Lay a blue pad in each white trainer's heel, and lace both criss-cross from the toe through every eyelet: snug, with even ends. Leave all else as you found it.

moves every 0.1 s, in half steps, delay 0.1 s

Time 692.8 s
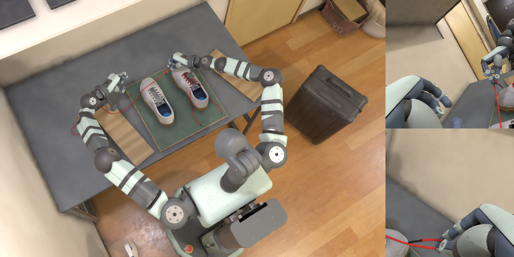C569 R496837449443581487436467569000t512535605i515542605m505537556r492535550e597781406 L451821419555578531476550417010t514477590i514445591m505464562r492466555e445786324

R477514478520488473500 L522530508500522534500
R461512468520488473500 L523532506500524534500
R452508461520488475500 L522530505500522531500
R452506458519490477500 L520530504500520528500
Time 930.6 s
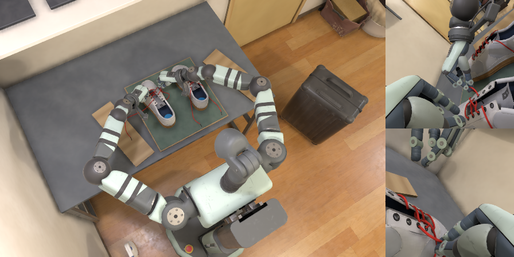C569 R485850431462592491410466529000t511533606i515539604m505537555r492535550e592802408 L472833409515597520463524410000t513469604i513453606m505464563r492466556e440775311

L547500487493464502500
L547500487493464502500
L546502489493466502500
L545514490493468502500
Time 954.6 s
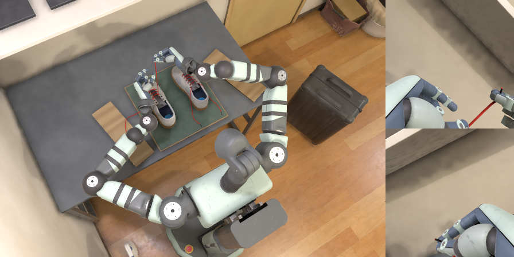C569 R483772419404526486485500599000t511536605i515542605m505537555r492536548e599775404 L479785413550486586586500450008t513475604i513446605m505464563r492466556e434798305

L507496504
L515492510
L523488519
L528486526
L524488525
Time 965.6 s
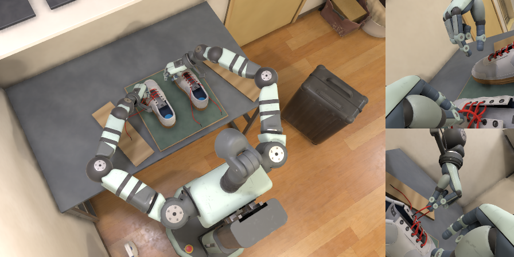C569 R497830430471595488408469476008t513524605i513554605m505537562r492534556e592781406 L474837415536592517494520402000t512464606i514457606m505463556r492465550e439785315

hold
L496502499503500503500
L490508497505500504500
L487512497506500505500
L486514499508500506500
L488514498508500509500
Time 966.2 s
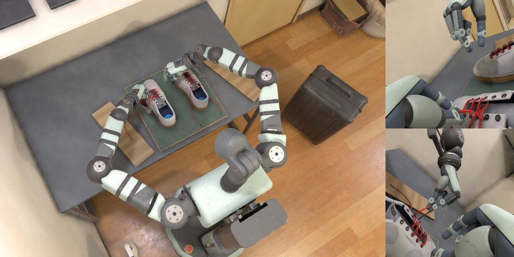C569 R497830430471595488408469476008t513524605i513554605m505537562r492534556e592781406 L472839415534592519494523403000t512464606i514457606m505463556r492465550e439786314

L490516497510498510500
L494516498512498510500
L497518497512498510500
L504514498
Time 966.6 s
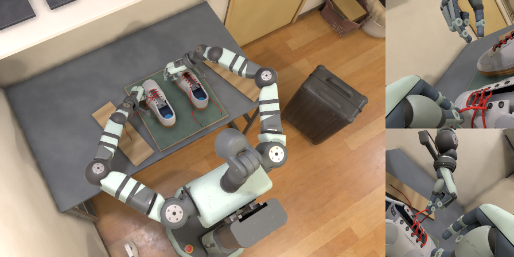C569 R497830430471595488408469476008t513524605i513554605m505537562r492534556e592781406 L470842415528593525493528404000t512464606i514457606m505463556r492465550e438788312

L510510498503500503500
L514506496
L515506494500498500500
L511502493498488496500e498512499
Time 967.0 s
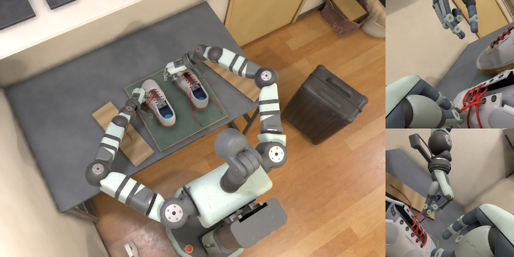C569 R497830430471595488408469476008t513524605i513554605m505537562r492534556e592781406 L471845415524592530492532406000t512464606i514457606m505463556r492465550e437790312

L508502491496480492500e498510499
L502500488495474488500e498506499
L502498488493470486500
L503498487492466488500
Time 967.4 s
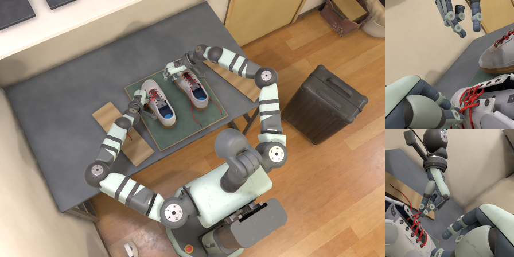C569 R497830430471595488408469476008t513524605i513554605m505537562r492534556e592781406 L472846414526592530505530405000t512464606i514457606m505463556r492465550e437791311

L503498487492466491500
L505498488491468492500
L503498490492470494500
L504498493493476496500
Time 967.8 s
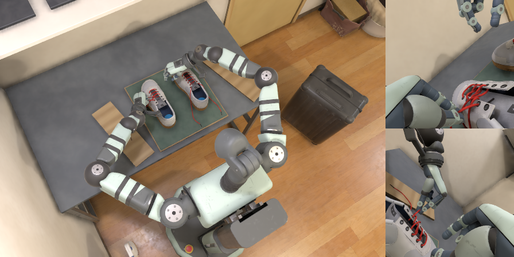C569 R497830430471595488408469476008t513524605i513554605m505537562r492534556e592781406 L473846412526592530530522407000t512464606i514457606m505463556r492465550e437789312

L504500493494484498500
hold
L500498497500498500500
hold
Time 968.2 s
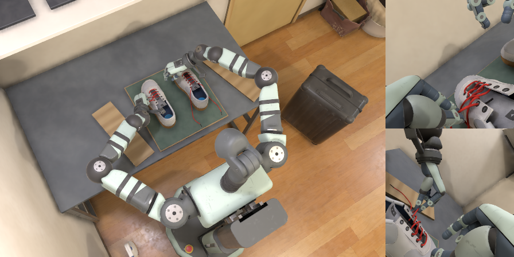C569 R497830430471595488408469476008t513524605i513554605m505537562r492534556e592781406 L473846410524592530542518411000t512464606i514457606m505463556r492465550e439788315

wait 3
Lt501495498i501505498m500500501r500500501
Lt501503499i500497500m500500504r500501504
Lt500508499i499492500m500500505r500500505
Lt500508499i498488501m500500505r500501504
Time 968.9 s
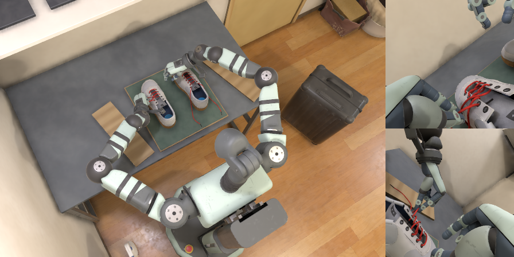C569 R497830430471595488408469476008t513524605i513554605m505537562r492534556e592781406 L473846411524592530542518411000t513466606i514458605m505464557r492466551e439788315

Lt500507499i499490499
Lt500504499i500496499
Lt500501500
hold
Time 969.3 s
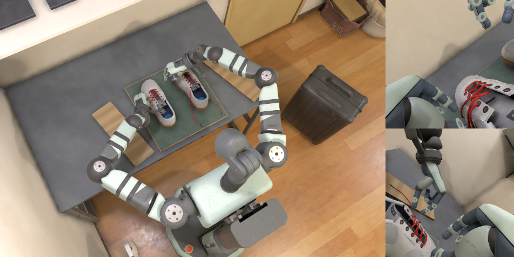C569 R497830430471595488408469476008t513524605i513554605m505537562r492534556e592781406 L473846411524592530542518411005t513473604i513447605m505464562r492467555e439788315

L501490496
L499482494
L499474494
L501474496497498503500
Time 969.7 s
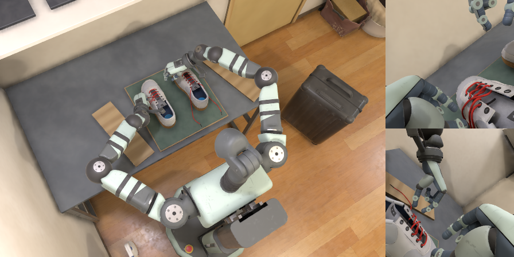C569 R497830430471595488408469476008t513524605i513554605m505537562r492534556e592781406 L473844410524592530542518411006t513474605i513448605m505463562r492467555e439787314

L510478500492496509500
L522484508486496517500
L529490511481494523500
L534492512478492526500
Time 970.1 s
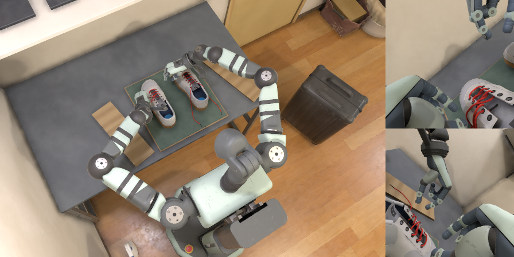C569 R497830430471595489408469476008t513524605i513554605m505537562r492534556e592781406 L474840410518595526543516411006t513474605i513448605m505463562r492467555e442781318

L537492512477490528500
L537494512477490528500
L535496511478490526500
L532498511481490523500e593480556
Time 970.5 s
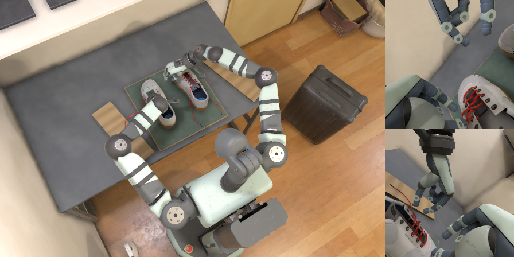C569 R497830430471595488408469476008t513524605i513554605m505537562r492534556e592781406 L480840412500599512546511412005t513474605i513448605m505463562r492467555e458774333

L522504508486494517500e573484537
L512508502492498509500e545492521
L503506497497498503500
L500502497
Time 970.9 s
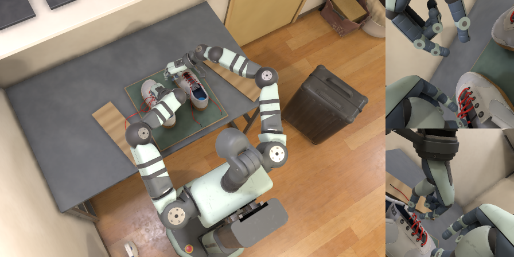C569 R497830430471595488408469476008t513524605i513554605m505537562r492534556e592781406 L485841414485599499549507413005t513474605i513448605m505463562r492467555e473770342

hold
hold
hold
hold
L498500496
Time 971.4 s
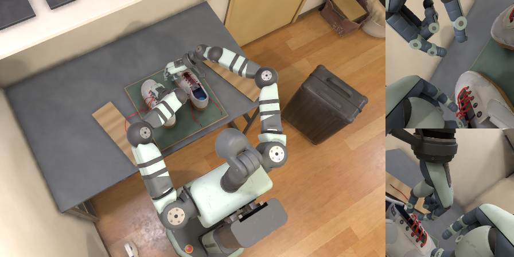C569 R497830430471595488408469476008t513524605i513554605m505537562r492534556e592781406 L485841414485599499550507414005t513474605i513448605m505463562r492467555e474770342

L497500495
hold
hold
hold
L501500498498502506500t500498500i500501501
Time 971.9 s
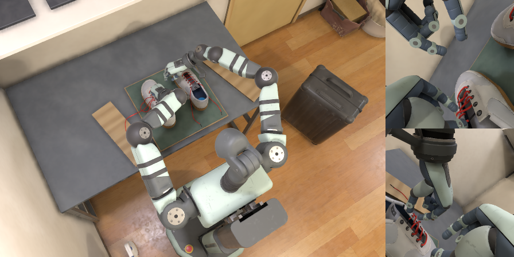C569 R497830430471595488408469476008t513524605i513554605m505537562r492534556e592781406 L485841414485599499550507414005t513474605i513448605m505463562r492467555e473770342

L503502497494502511500t500497499i500501500e529494511
L507508498488504518500t500493499i500504499m500500498r500499498e553490518
L508512499484506526500t500499500i500502500m500500501r500500501e569494523
L510514500483508530500t500498499i500503499m499500500r500499500e578502525
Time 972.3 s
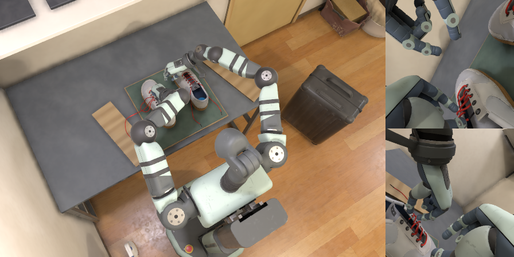C569 R497830430471595488408469476008t513524605i513554605m505537562r492534556e592781406 L485842414478597495548506413002t513471604i513449605m505463562r492466555e479769344

L508514499483506530500t500502501i500499501m500500501r500500501
L503514497487504523500i500500501
L498516496490504515500i500499501
L493514496
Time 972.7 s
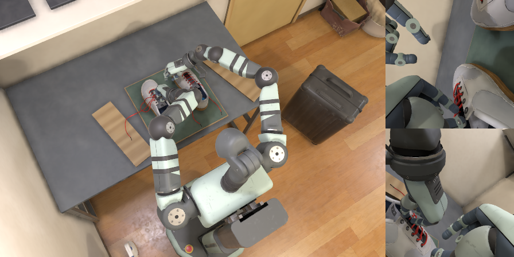C569 R497830430471595488408469476008t513524605i513554605m505537562r492534556e592781406 L487846414459590485543505410001t513471604i513450606m505464562r492466555e493770348

L493512499
L491508505
L491506505
L493508502
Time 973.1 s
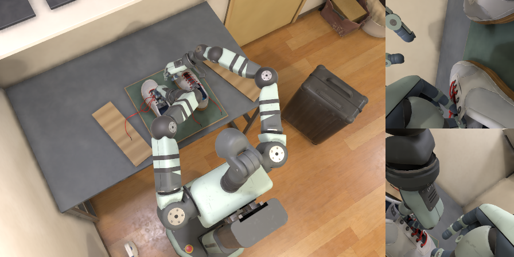C569 R497830430471595488408469476008t513524605i513554605m505537562r492534556e592781406 L485848414456588484542504409002t513471605i513450606m506464562r492466555e494773349

L493510496
L494512495
L494510495
L497506495
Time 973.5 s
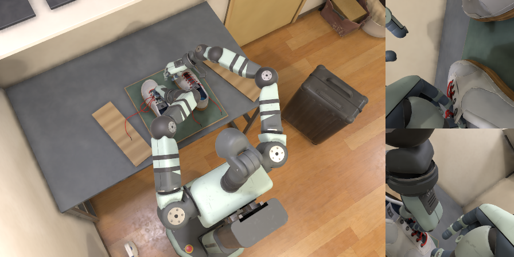C569 R497830430471595488408469476008t513524605i513554605m505537562r492534556e592781406 L484850415456588484542504409002t513471605i513450606m506464562r492466555e493774349

hold
hold
hold
Lt500495500i500504500
L498500496t500494500i500506500
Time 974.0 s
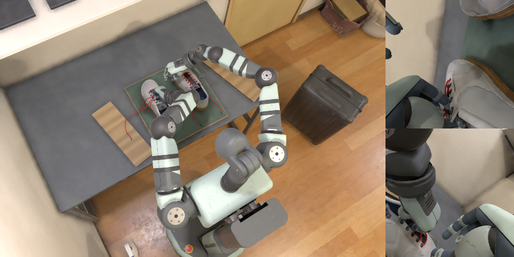C569 R497830430471595488408469476008t513524605i513554605m505537562r492534556e592781406 L483851415456588484542504409001t513471605i513450606m506464562r492466555e493774349

Lt500494500i501506500
Lt500494500i501507499
L500498497501500498500t500494500i501507498
L500496497502502494500i500504499
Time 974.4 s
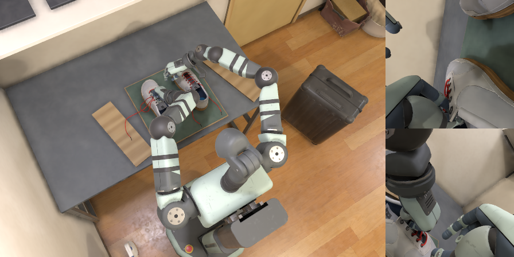C569 R497830430471595488408469476008t513524605i513554605m505537562r492534556e592781406 L483852415456588484542504409000t512465605i514456606m506464562r492466555e493774349

L501492498506506487500t501492497i501508497m500500499r500500499
L503490497509510476500m500500497r500500498
L501488496511512471500
L499488494514512467500t501492498m500500497r500500498
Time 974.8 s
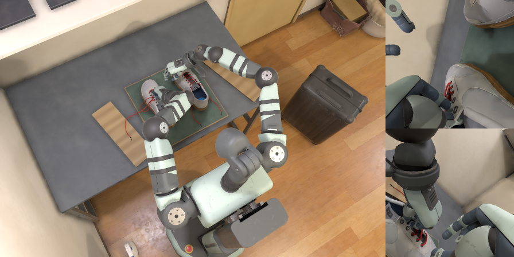C569 R497830430471595488408469476008t513524605i513554605m505537562r492534556e592781406 L484850415466594490538504407000t512464605i514457605m506463560r492466554e487771347

L501488496515514466500r500500498
L501488496517514464500
L498488496517512464500m500500499r500499498
L498490496518510466500
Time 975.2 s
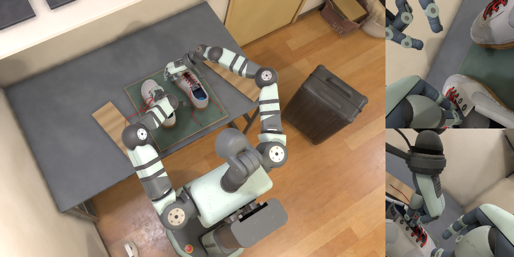C569 R497830430471595488408469476008t513524605i513554605m505537562r492534556e592781406 L485848415489599503530506405000t511464606i514457605m506463558r492466552e470768339

L501490496521508465500
L501490496522508467500e430532453
L501490496524506468500e436538455
L503490497524502468500e443544458
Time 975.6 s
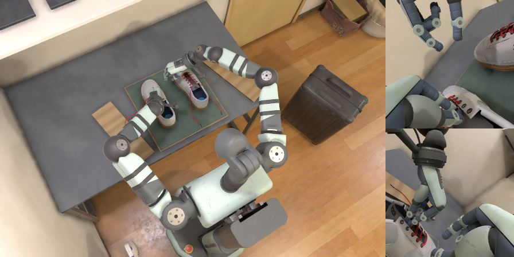C569 R497830430471595488408469476008t513524605i513554605m505537562r492534556e592781406 L486846415514598517526513404000t511464606i514457605m506463558r492465551e455771330

L504488498525500469500e452542461
L504490498526498472500
L505492497522498477500
L504494498517498483500m500500499
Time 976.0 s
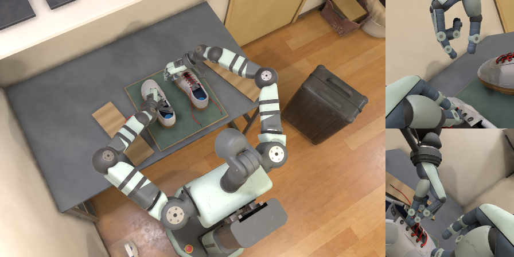C569 R497830430471595488408469476008t513524605i513554605m505537562r492534556e592781406 L487843416534588533530524408000t511464606i514457605m506463558r492465551e445779321

L503496500510500490500
hold
L501498498501500498500
hold
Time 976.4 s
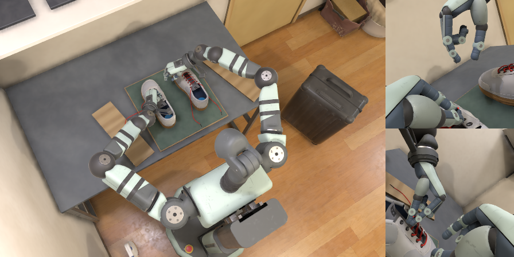C569 R497830430471595488408469476008t513524605i513554605m505537562r492534556e592781406 L487843416539584539531528409000t511464606i514457605m506463557r492465551e442783318

hold
L501494496501498496500
L501488496503494490500
L500480497507488482500
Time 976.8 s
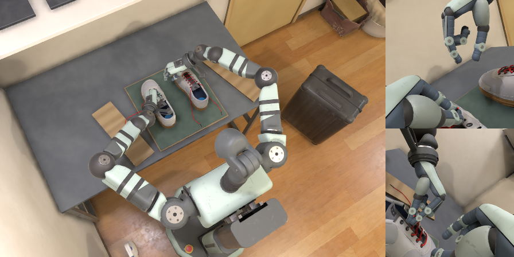C569 R497830430471595488408469476008t513524605i513554605m505537562r492534556e592781406 L487842416540582540533527410000t511464606i514457605m506463557r492465551e442783318

L500472497510482475500t502491497
L498468496513480469500
L499468494512480466500
L498464496511480468500i502508497r500500499
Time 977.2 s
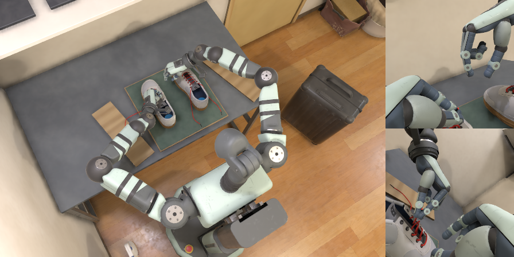C569 R497830430471595488408469476008t513524605i513554605m505537562r492534556e592781406 L487836416549571550549525416000t511464605i514457605m506463557r492465551e439785315

L499460494513478469500m500500499
L497452495513478469500
L495440493514480467500t502491497i501509497
L492418494511482471500e494488482
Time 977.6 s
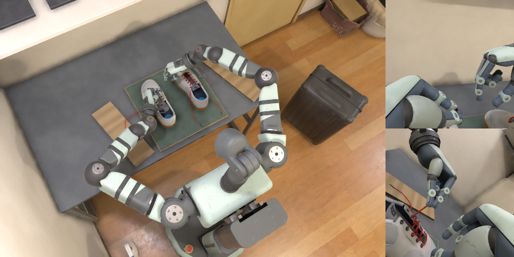C569 R497830430471595488408469476008t513524605i513554605m505537562r492534556e592781406 L487829416555556562564519426000t511464605i515458605m506463556r492465550e437787312

L489398491512482473500e497474482
L488388490510484475500r500500499e500462482
L488386490509486476500t502490497m500500499e504454483
L486386491509484476500e507456488
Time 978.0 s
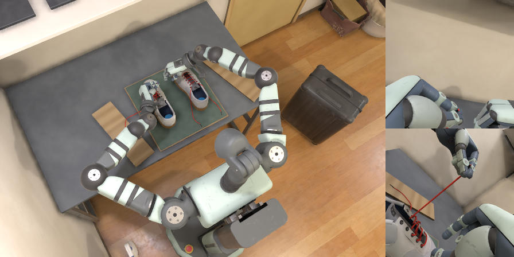C569 R497830430471595488408469476008t513524605i513554605m505537562r492534556e592781406 L484806414556538573577509437000t511464605i516458605m506463556r492465549e436782307

L488392493508486478500
L489408494507490482500i500509496
L495432496505494491500
L498450496503496497500m500499499r500499499
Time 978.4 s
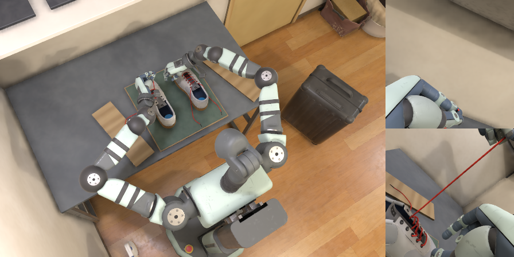C569 R497830430471595488408469476008t513524605i513554605m505537562r492534556e592781406 L482785413554527580583500444000t510464605i514458605m506463555r492465549e438773304

L501464498t503489497
L501480498
L501492498500500500500
hold
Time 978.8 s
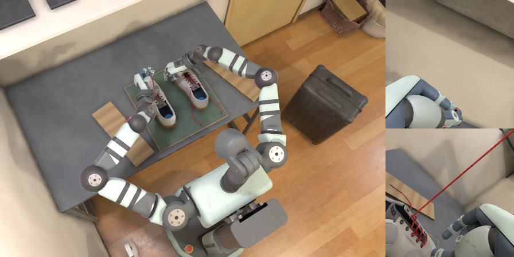C569 R497830430471595488408469476008t513524605i513554605m505537562r492534556e592781406 L482779413554526580583500445000t510464605i514458605m506462554r492464548e439769304

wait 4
L504498498
hold
hold
hold
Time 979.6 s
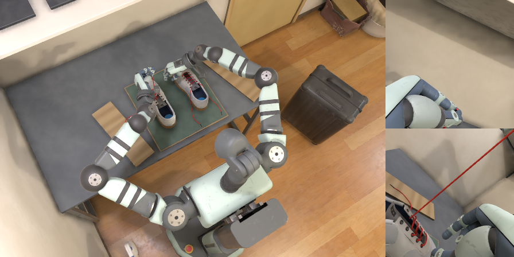C569 R497830430471595488408469476008t513524605i513554605m505537562r492534556e592781406 L482779413554526580583500444000t510464605i514458605m506462554r492464548e440769304

hold
L500496497
hold
L498496496
L489502494
L472510490
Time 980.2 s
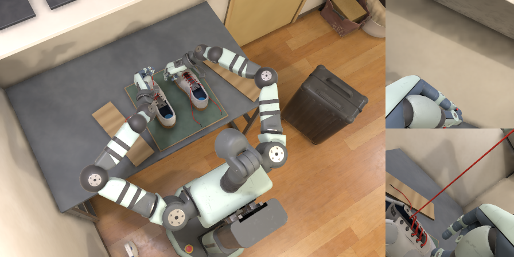C569 R497830430471595488408469476008t513524605i513554605m505537562r492534556e592781406 L481779413554526580583500444000t510464605i514458605m506462554r492464548e439768304

L444522483
L419532475499502502500
L405540473499506504500
L404546475500512510500
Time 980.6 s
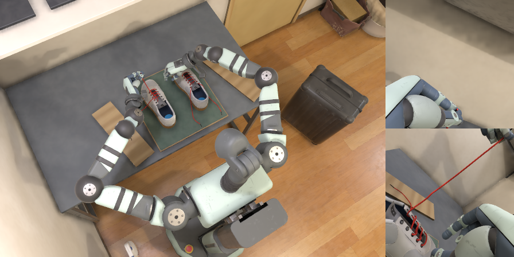C569 R497830430471595488408469476008t513524605i513554605m505537562r492534556e592781406 L469784410554527580583501444000t510464605i514458605m506462554r492464548e435774296

L413554480499520517500e480558452
L426562483498526524500e487548466
L453576487498528527500e491542482
L481588492500528526500
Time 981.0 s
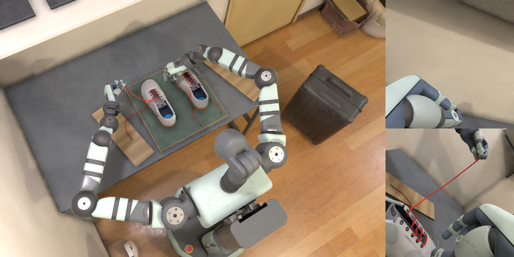C569 R497830430471595489408469476008t513524605i513554605m505537562r492534556e592781406 L451796406561535571573511432000t510464605i514458605m506462554r492464548e431784285

L504600495500528526500
L514602496498528527500
L519598495498528527500
L516588493500528526500
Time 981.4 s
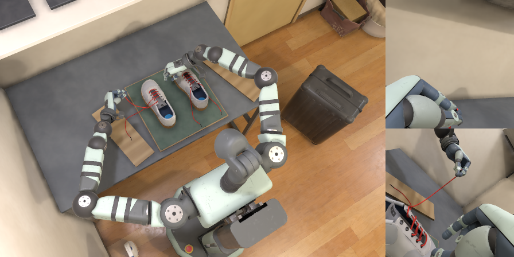C569 R497830430471595489408469476008t513524605i513554605m505537562r492534556e592781406 L451817405566547558554523419000t510464605i514458605m506462554r492464548e430791286

L513574490500528526500
L509560486498528527500
L506546484498530527500
L501534483500530526500
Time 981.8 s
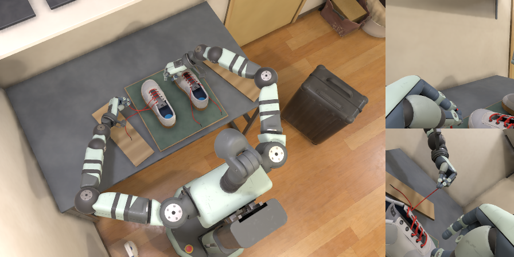C569 R497830430471595489408469476008t513524605i513554605m505537562r492534556e592781406 L454833403567560544532531410000t510464605i514458605m506462554r492464548e430794289

L500528482500528526500
L500526482498528527500
L501524480498528527500
L501524477498528527500
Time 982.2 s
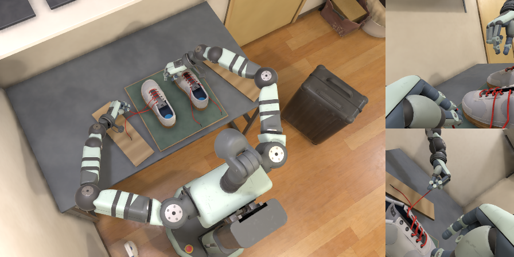C569 R497830430471595489408469476008t513524605i513554605m505537562r492534556e592781406 L453840399562572531506535406000t510464605i514458605m506462554r492464548e431793292

L502524476497528526500
L502524476498528524500
L503526474500528526500
L502524473498528527500
